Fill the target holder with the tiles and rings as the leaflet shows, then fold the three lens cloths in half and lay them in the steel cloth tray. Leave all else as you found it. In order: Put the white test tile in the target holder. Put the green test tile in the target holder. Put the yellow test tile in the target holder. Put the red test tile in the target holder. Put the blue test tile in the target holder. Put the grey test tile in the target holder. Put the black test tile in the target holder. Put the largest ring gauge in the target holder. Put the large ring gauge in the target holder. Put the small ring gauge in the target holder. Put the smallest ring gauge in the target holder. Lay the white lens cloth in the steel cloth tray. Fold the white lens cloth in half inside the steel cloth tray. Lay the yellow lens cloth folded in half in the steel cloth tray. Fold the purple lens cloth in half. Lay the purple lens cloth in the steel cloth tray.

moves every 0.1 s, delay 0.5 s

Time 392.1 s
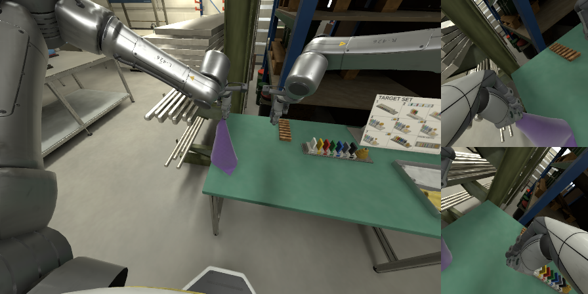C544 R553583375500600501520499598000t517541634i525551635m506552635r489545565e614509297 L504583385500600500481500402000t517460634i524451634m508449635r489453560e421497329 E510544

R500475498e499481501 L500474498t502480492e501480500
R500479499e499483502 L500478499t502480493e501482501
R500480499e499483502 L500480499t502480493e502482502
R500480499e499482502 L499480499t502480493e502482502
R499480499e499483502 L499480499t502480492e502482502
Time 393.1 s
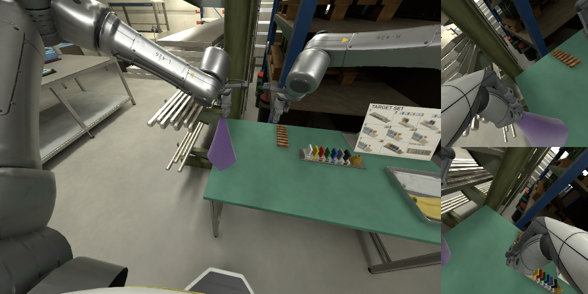C544 R553581375500600501520499598000t517541634i525551635m506552635r489545565e614508297 L504581385500600500481500402000t517460634i524451634m508449635r489453560e421496328 E510544

Lt502480493
R500498499i501503500 Lt502480493
Lt502480492
Lt502480492
Lt502480492
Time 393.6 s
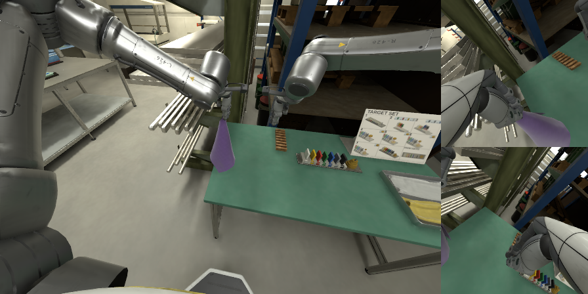C544 R553583375500600501520499598000t517540634i525551635m506552635r489545565e614509297 L504583385500600500481500402000t517460634i524451634m508449635r489453560e421497329 E510544

Lt502480492
Lt502480492
Lt502480493
Lt502480493
Lt502480493
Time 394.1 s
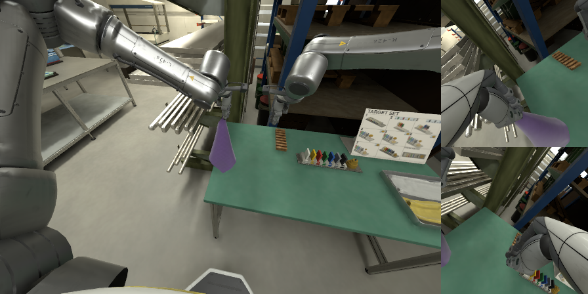C544 R553582375500600501520499598000t517540634i525551635m506552635r489545565e614509297 L504582385500600500481500402000t517460634i524451634m508449635r489453560e421496329 E510544

Lt502480492
Lt502480492
Lt502480492
Lt502480492
Lt502480492
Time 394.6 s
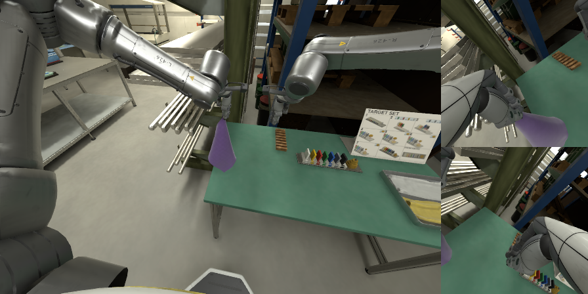C544 R553583375500600501520499598000t517540634i525551635m506552635r489545565e614509297 L504582385500600500481500402000t517460634i524451634m508449635r489453560e421496329 E510544

Lt502480493
Lt502480493
Rt500502499 Lt502480493
Lt502480492
Lt502480492
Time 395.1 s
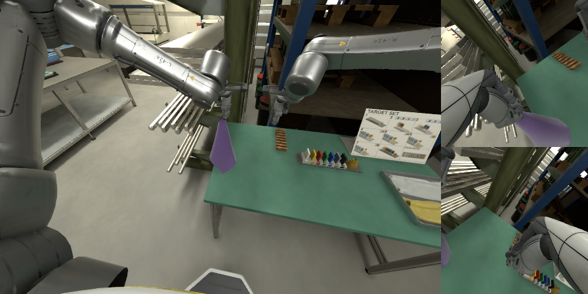C544 R553582375500600501520499598000t517540634i525551635m506552635r489545565e614509297 L504582385500600500481500402000t517460634i524451634m508449635r489453560e421496329 E510544

Lt502480492
Lt502480492
Lt502480492
Lt502480493
Lt502480493
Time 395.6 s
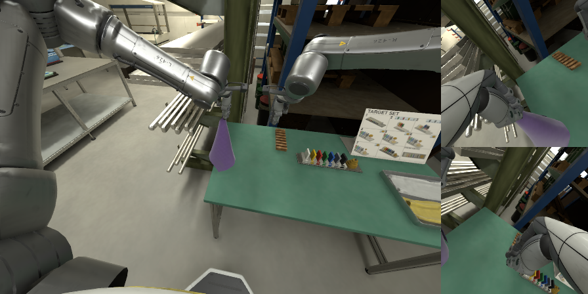C544 R553582375500600501520499598000t517540634i525551635m506552635r489545565e614509297 L504582385500600500481500402000t517460634i524451634m508449635r489453560e421496329 E510544

Lt502480493
Lt502480492
Lt502480492
Lt502480492
Lt502480492
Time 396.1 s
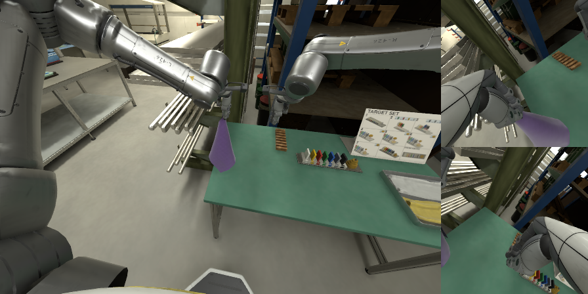C544 R553582375500600501520499598000t517540634i525551635m506552635r489545565e614509297 L504582385500600500481500402000t517460634i524451634m508449635r489453560e421496329 E510544

Lt502480492
Lt502480493
Lt502480493
Lt502480493
Lt502480492
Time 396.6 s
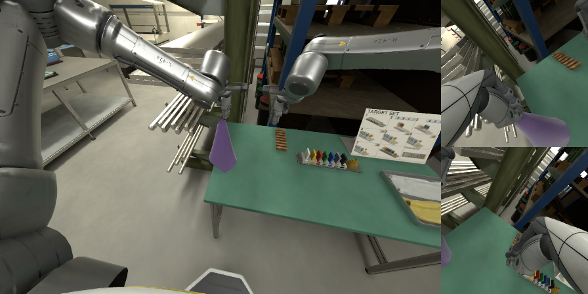C544 R553582375500600501520499598000t517540634i525551635m506552635r489545565e614509297 L504582385500600500481500402000t517460634i524451634m508449635r489453560e421496329 E510544

Lt502480492
Lt502480492
Lt502480492
Lt502480492
Lt502480493
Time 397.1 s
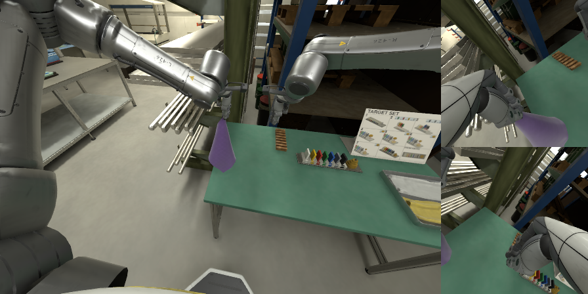C544 R553582375500600501520499598000t517540634i525551635m506552635r489545565e614509297 L504582385500600500481500402000t517460634i524451634m508449635r489453560e421496329 E510544

Lt502480493
Lt502480493
Lt502480492
Lt502480492
Lt502480492
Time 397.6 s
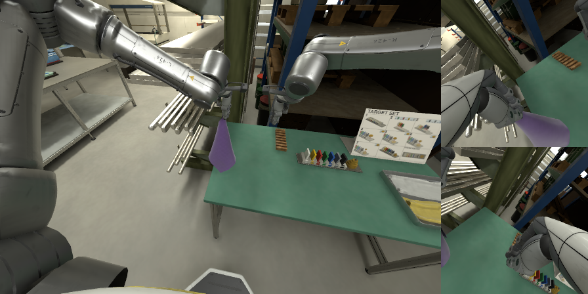C544 R553582375500600501520499598000t517540634i525551635m506552635r489545565e614509297 L504582385500600500481500402000t517460634i524451634m508449635r489453560e421496329 E510544

Lt502480492
Lt502480492
Lt502480493
Lt502480493
Lt502480493
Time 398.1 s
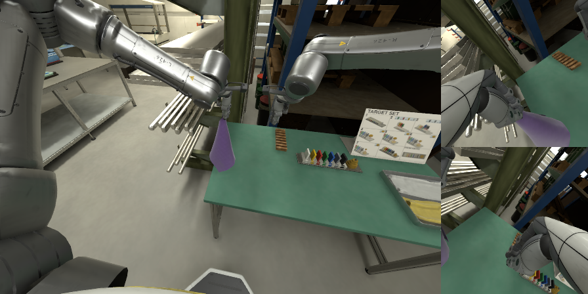C544 R553582375500600501520499598000t517540634i525551635m506552635r489545565e614509297 L504582385500600500481500402000t517460634i524451634m508449635r489453560e421496329 E510544

Lt502480492
Lt502480492
Lt502480492
Lt502480492
Lt502480492
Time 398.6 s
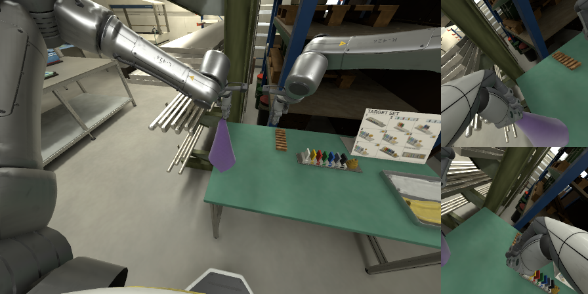C544 R553582375500600501520499598000t517540634i525551635m506552635r489545565e614509297 L504582385500600500481500402000t517460634i524451634m508449635r489453560e421496329 E510544

Lt502480493
Lt502480493
Lt502480493
Lt502480492
Lt502480492
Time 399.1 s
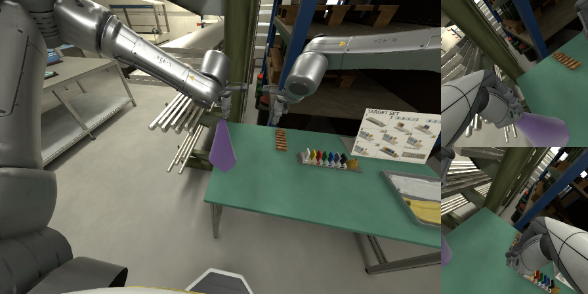C544 R553582375500600501520499598000t517540634i525551635m506552635r489545565e614509297 L504582385500600500481500402000t517460634i524451634m508449635r489453560e421496329 E510544

Lt502480492
Lt502480492
Lt502480492
Lt502480493
Lt502480493
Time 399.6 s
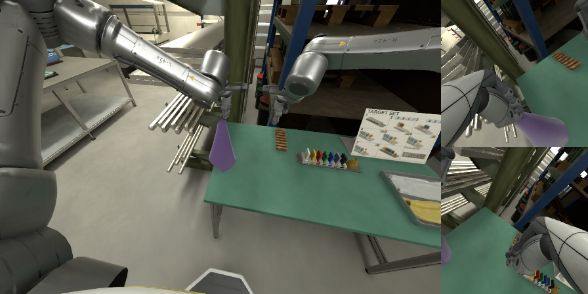C544 R553582375500600501520499598000t517540634i525551635m506552635r489545565e614509297 L504582385500600500481500402000t517460634i524451634m508449635r489453560e421496329 E510544

Lt502480493
Lt502480492
Lt502480492
Lt502480492
Lt502480492
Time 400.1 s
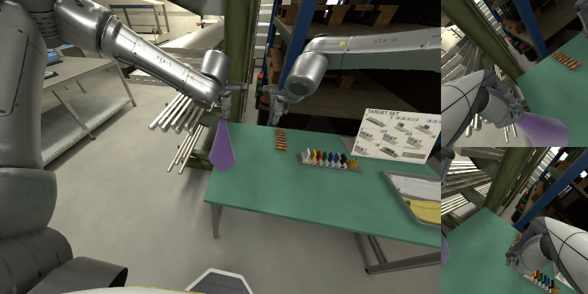C544 R553582375500600501520499598000t517540634i525551635m506552635r489545565e614509297 L504582385500600500481500402000t517460634i524451634m508449635r489453560e421496329 E510544

Lt502480492
Lt502480493
Lt502480493
Lt502480493
Lt502480492
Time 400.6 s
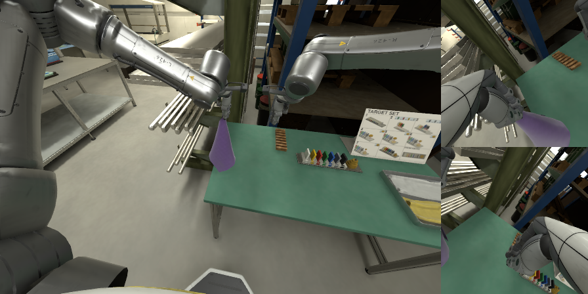C544 R553582375500600501520499598000t517540634i525551635m506552635r489545565e614509297 L504582385500600500481500402000t517460634i524451634m508449635r489453560e421496329 E510544

Lt502480492
Lt502480492
Lt502480492
Lt502480492
Lt502480493
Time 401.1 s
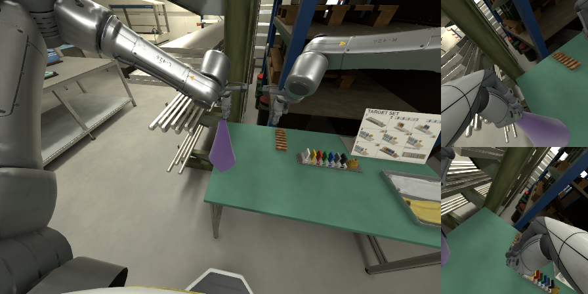C544 R553582375500600501520499598000t517540634i525551635m506552635r489545565e614509297 L504582385500600500481500402000t517460634i524451634m508449635r489453560e421496329 E510544

Lt502480493
Lt502480493
Lt502480492
Lt502480492
Lt502480492
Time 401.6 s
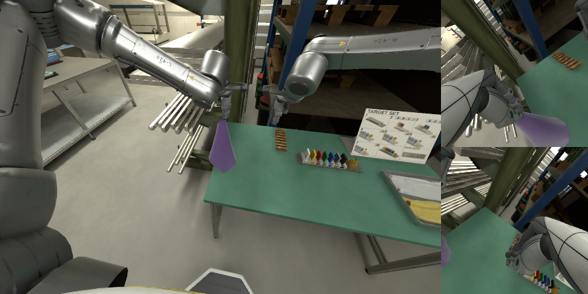C544 R553582375500600501520499598000t517540634i525551635m506552635r489545565e614509297 L504582385500600500481500402000t517460634i524451634m508449635r489453560e421496329 E510544

Lt502480492
Lt502480492
Lt502480493
Lt502480493
Ri501504501m501502500 Lt502480493
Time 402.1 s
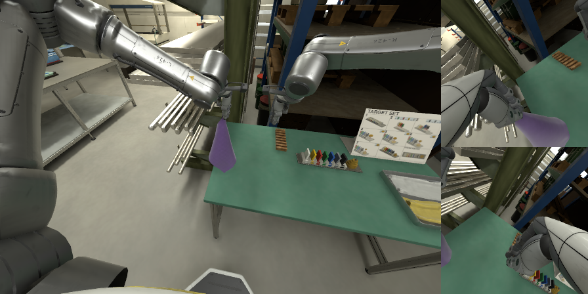C544 R553582375500600501520499598000t517540634i525551635m506552635r489545565e614509297 L504582385500600500481500402000t517460634i524451634m508449635r489453560e421496329 E510544

R500500498500500501500t499495500i502511502m501509501r500499502 L500499499500502500500t502480492
R501501498500500502500t498487500i502522502m501517501r500499505 L500499498500503500500t502480492
R502502498501500502500t497483500i503525501m500521500r500499506 L500500498501505500500t502480492
R503503497501500503500i500518499m500517500 L501500498501507500500t502480492
R503504496501500505500t499494500i499509498 L501500497500509500500t502480492
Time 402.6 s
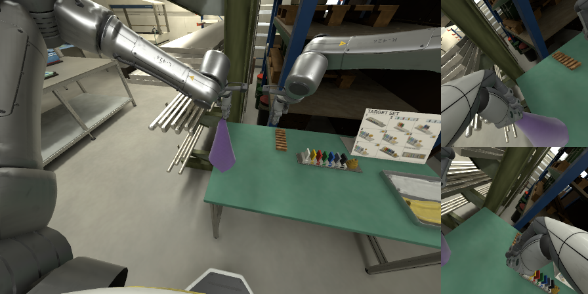C544 R553582375500600501520499598000t517540634i525551635m506552635r489545565e614509297 L504582385500600500481500402000t517460634i524451634m508449635r489453560e421496329 E510544

R504506496501500506500 L501500497500511500500t502480492
R506507496501500507500 L501500497500513499500t502480493
R506507496501500507500 L502500497500513499500t502480493
R505507496502500507500 L502500496500514500500t502480493
R505507496502500508500 L501500496500514500500t502480492e499500500
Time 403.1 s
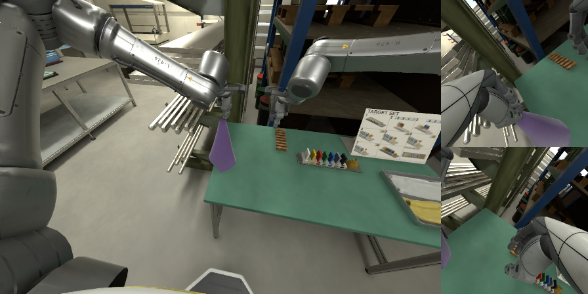C544 R554584375497600501520499598033t514525634i527574636m507574635r489543571e616510296 L504583385500600501473501404000t517460634i524451634m508449635r489453560e420497329 E510544

R506508496501500508500 L501500497500513500500t502480492
R506508496501500507500 L502500497500513500500t502480492
R506508496502500507500 L502500497500514500500t502480492
R506508496502500507500 L501500497500514499500t502480492
R505508496501500507500 L501500497500513499500t502480492
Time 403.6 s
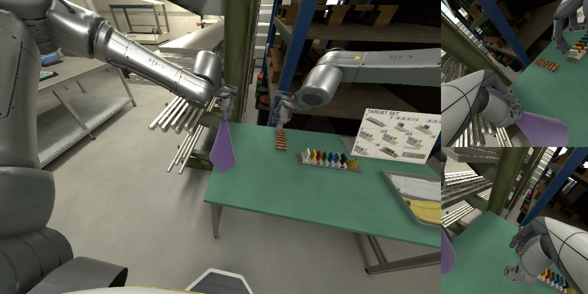C544 R556588374485599504520499598038t514524634i526577635m507578635r489543572e623515292 L505583384500600501452501413000t517460634i524451634m508449635r489453560e416499328 E510544

R505508496501500508500 L501500496499513500500t502480492
R505508496502500508500 L502500496500514500500t502480492
R505508496502500507500 L502500496500514500500t502480493
R505508496501500507500 L502500497500513500500t502480493
R504509496501500507500 L501500497500513500500t502480492
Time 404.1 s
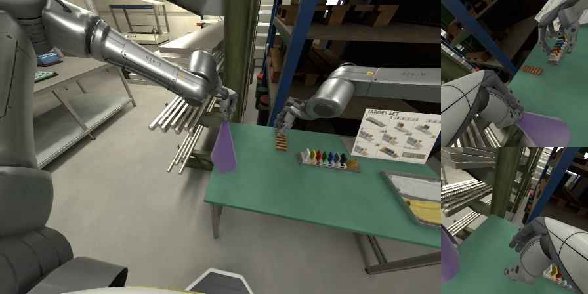C544 R559592372471596506520499598038t514524634i526577635m507578635r489543572e630521287 L506584383500600501431501428000t517460634i524451634m508449635r489453560e414499328 E510544

R504510496502500508500 L501501497500514500500t502480492
R503510496502500508500 L501500496500514500500t502480492
R502511496501500507500 L501500496500514500500t502480492e498518509
R502511496501500507500 L501500496500514500500t502480492
R502511497502500507500 L502500496500514500500t502480492
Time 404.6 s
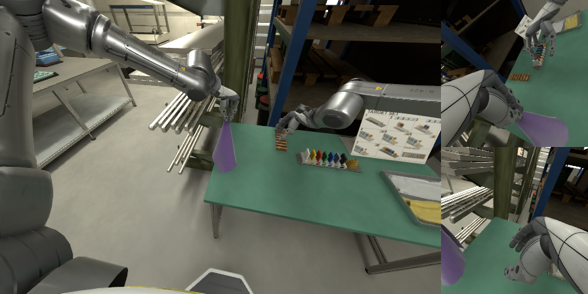C544 R561597371459591508520500598038t514524634i526577635m507578635r489543572e635527282 L508584382500600501415501448000t517460634i524451634m508449635r489453560e415497328 E510544

R502511497502500507500 L501501497500514501500t502480492
R501513497502500508500 L501501497500514501500t502480493
R500514497501500508500 L501500497500513500500t502480493
R499514496501500507500 L501500496500513500500t502480493
R497514496502500507500e500513502 L501500496500514500500t502480492
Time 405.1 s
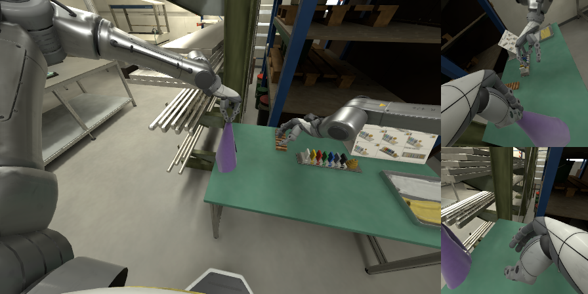C544 R563603370446583511520500598038t514524634i526577635m507578635r489543572e640534277 L509585381501600501404501474000t517460634i524451634m508449635r489453560e413507331 E510544

R497515497502500507500e500515502 L501500497499514500500t502480492
R497515497501500506500 L501500497499513500500t502480492
R496515497501500506500 L502501497500513500500t502480492
R495515497502500506500 L502501497500514500500t502480492
R496515497502501506500 L501500497500514500500t502480492e513511507
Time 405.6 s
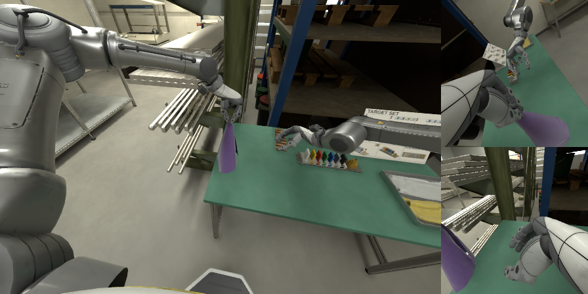C544 R563611369435575513519500598038t514524634i526577635m507578635r489543572e642541275 L510586379500600501400500499000t517459634i524451634m508449635r489453560e413516335 E510544

R496515497502501507500 L501500496500514500500t502480492
R495514497502500507500 L501499497500513500500t502480492
R496515497502500506500 L502501497500513501500t502480492
R496515498502501506500 L501501497500514501500t502480492
R496515498501501507500 L501500496500514500500t502480493
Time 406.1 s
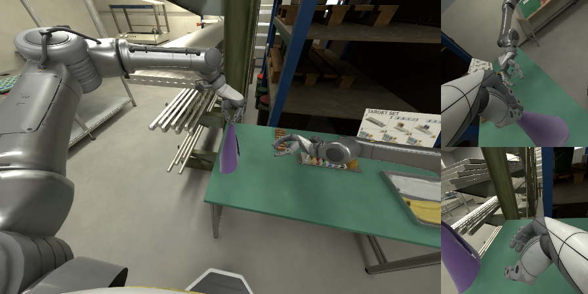C544 R562619368427567514519500598038t514524634i526577635m507578635r489543572e643554273 L511586378500600500403500525000t517459634i524451634m508449635r489453560e417523338 E510544

R496515497501500507500 L501500497500513500500t502480493
R496514497502500506500e484554482 L501500497500513500500t502480492e519506505
R496514498502500506500e482549484 L501500497500513500500t502480492
R496513498501501506500e481543487 L501500497500512500500t502480492
R497511498501501505500 L500501497500511501500t502480492
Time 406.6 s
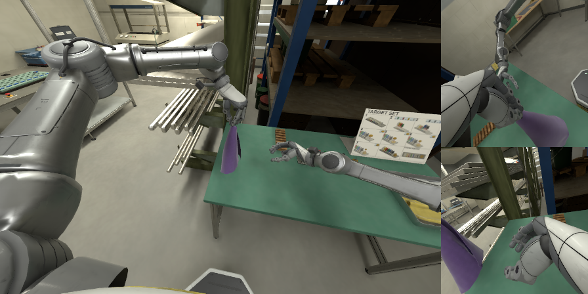C544 R560627368420558516520500598038t514524634i526577635m507578635r489543572e642580265 L512587377500600501413500549000t517459634i524451634m508449635r489453560e422527341 E510544

R497510498501500504500 L500500497500509501500t502480492
R497508498501500504500e480530492 L500499498500508500500t502480492
R496507498501500503500e479529492 L500500498500507500500t502480492
R497506499501501502500e481524494 L499500498500505500500t502480492
R498504499e485519496 L499499498500504500500t502480492
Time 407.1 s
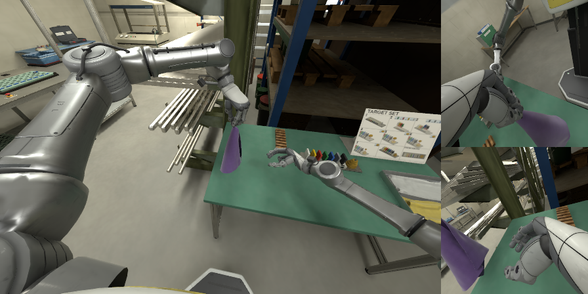C544 R559634367414548517520501598038t514524634i526577635m507578635r489543572e634603256 L514587376501600501427500568000t517459634i524451634m508449635r489453560e429529343 E510544

R499502499500500501500 Lt502480492
R499500499 L499499498500501500500t502480492
Lt502480492
Lt502480492
L499499499t502480492
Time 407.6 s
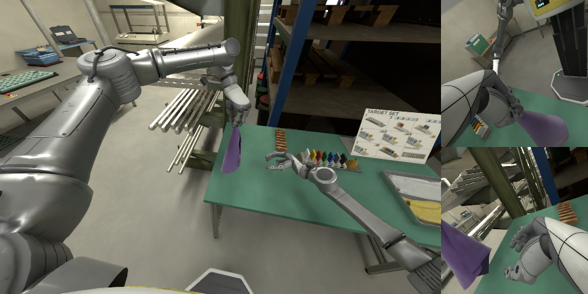C544 R558639367412543518520500598038t514524634i526577635m507578635r489543572e625616251 L514588376500600500436500577000t517459634i524451634m508449635r489453560e433531344 E510544

Lt502480492
Lt502480492
Lt502480492
L498499498t502480492
Lt502480492
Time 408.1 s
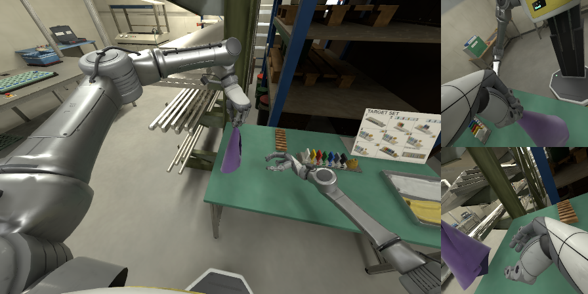C544 R558639367411542518520500598038t514524634i526577635m507578635r489543572e625617251 L514587376500600500438500578000t517459634i524451634m508449635r489453560e433531344 E510544

Lt502480492
L498499499t502480492
Lt502480492
Lt502480492
Lt502480492
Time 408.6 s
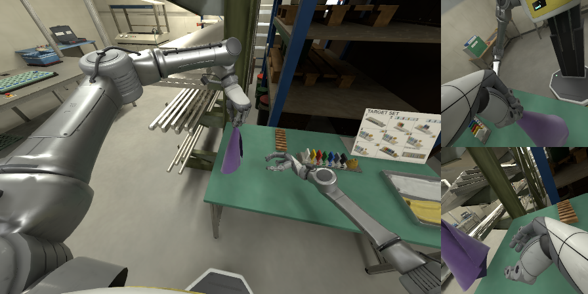C544 R558639367411542518520500598038t514524634i526577635m507578635r489543572e625617251 L514587375500600500437500578000t517459634i524451634m508449635r489453560e433531344 E510544

Lt502480492
Lt502480492
Rt500501500m500499500 Lt502480492
Rt501505500i500497500m500495500 Lt502480492
R498499500501501501500i500496500 L499499499t502480492
